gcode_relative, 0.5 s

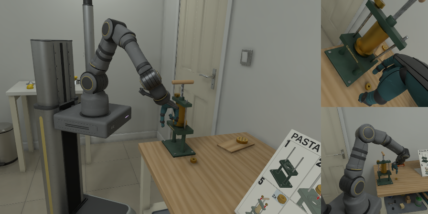R 460 -95 166, -1 0 -100, 66 75 -1, 32, tips 13 9 105, 13 70 106, 6 36 62. Base. Camera 649 -935 503, -25 92 -30, 96 28 5

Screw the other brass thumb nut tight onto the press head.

G91 G1 X80.5 Y13.9 Z-81.5 A0.2 B0.0 C0.7 S32.4
